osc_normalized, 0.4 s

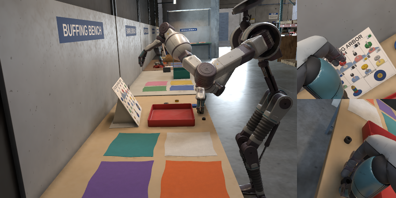R 432 144 20, 0 0 -100, 24 97 0, 15, tips 21 41 153, 30 76 154, 6 77 154. L 776 151 376, 0 0 -100, -100 0 0, 119, tips 22 14 152, 30 -130 154, 6 -130 154. Base. Camera 614 2005 586, 10 -96 -24, -99 -9 -5

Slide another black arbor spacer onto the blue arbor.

[0.000, 0.000, 0.012, 0.000, 0.000, 0.000, 0.99, 0.000, 0.000, 0.000, 0.000, 0.000, 0.000, 0.000, 0.000, 0.000, 0.000, 0.000, 0.000, 0.000, 0.000, 0.000, -1.00, 0.000, 0.000, 0.000, 0.000, 0.000, 0.000, 0.000, 0.000, 0.000, 0.000, 0.000, 0.000]
